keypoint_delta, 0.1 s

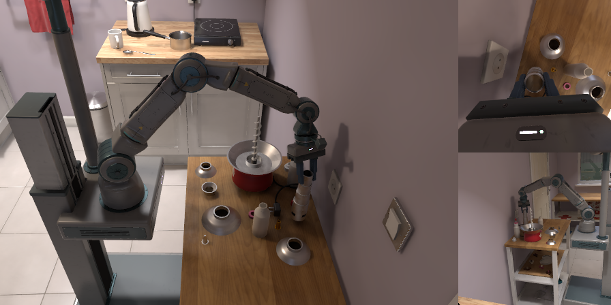R 277 773 838, 13 94 -31, -91 0 -41, 35. Base. Camera 975, 2 63 78, 100 -4 0

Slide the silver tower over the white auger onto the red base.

R484451517474500491537501517 B500500500
